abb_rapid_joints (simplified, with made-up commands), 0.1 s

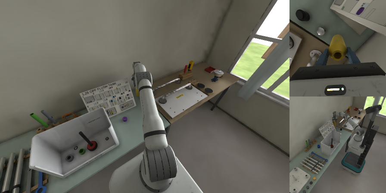R joints 22 71 41 0 68 25, 753 -282 155, 0 0 -100, 74 67 0, 55. Torso joints 534. Base. Head -32 45. Camera -7 107 848, 60 -37 -71, -53 -85 0
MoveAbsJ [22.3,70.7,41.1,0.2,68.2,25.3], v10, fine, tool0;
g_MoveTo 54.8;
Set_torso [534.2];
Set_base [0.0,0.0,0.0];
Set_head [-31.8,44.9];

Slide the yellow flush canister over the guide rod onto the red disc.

MoveAbsJ [22.1,66.6,41.2,0.2,72.2,23.5], v300, fine, tool0;
g_MoveTo 48.9;
Set_head [-31.7,44.9];
